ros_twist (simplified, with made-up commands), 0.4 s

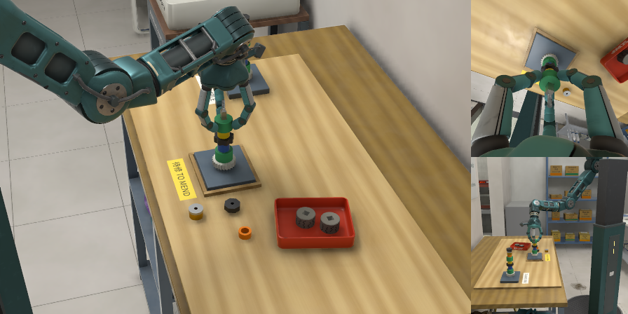R 88 519 141, 0 0 -100, 81 -59 0, 31, tips 0 -23 153, 21 12 153, -21 12 153. Base. Camera 878 -333 962, -52 59 -62, 75 67 0

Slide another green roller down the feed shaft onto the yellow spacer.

twist: {linear: {x: 0.000, y: 0.000, z: -0.004}, angular: {x: 0.00, y: 0.00, z: 0.00}}
gripper: {position: 0.038}
thumb: {thumb_x: 0.000, thumb_y: -0.022, thumb_z: 0.005}
index: {index_x: 0.025, index_y: 0.015, index_z: 0.008}
middle: {middle_x: -0.025, middle_y: 0.015, middle_z: 0.008}
cmd_vel: {linear: {x: 0.000, y: 0.000}, angular: {z: 0.000}}
